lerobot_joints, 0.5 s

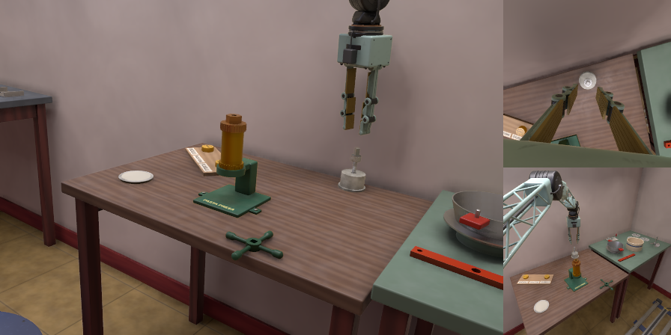R joints 50 69 47 2 60 -23, 739 -827 956, 7 -3 -100, -47 -88 -1, 50. Torso joints 238. Camera -471 -1132 1198, 84 44 -31, 48 -87 7
{"j1.pos": 50.0, "j2.pos": 68.9, "j3.pos": 46.9, "j4.pos": 2.3, "j5.pos": 60.1, "j6.pos": -23.0, "grip.pos": 28, "t1.pos": 238.3}

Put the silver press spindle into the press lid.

{"j1.pos": 50.0, "j2.pos": 71.9, "j3.pos": 44.8, "j4.pos": 2.9, "j5.pos": 58.0, "j6.pos": -26.3, "grip.pos": 28, "t1.pos": 238.4}
